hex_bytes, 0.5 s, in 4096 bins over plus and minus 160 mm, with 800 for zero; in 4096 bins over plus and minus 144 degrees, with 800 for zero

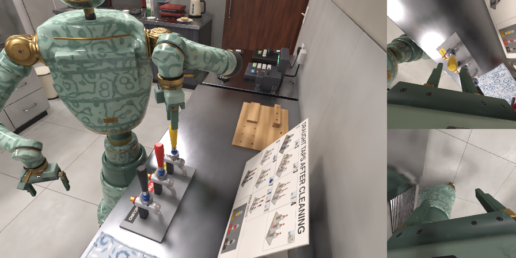R -538 738 547, 0 100 0, -97 0 -24, 110. L -55 405 560, 0 100 1, 32 1 -95, 41. Base. Camera 1561, 1 61 79, 100 -2 0

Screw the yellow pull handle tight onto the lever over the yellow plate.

8008008008008008000005F86466D37FD80070C000800800800
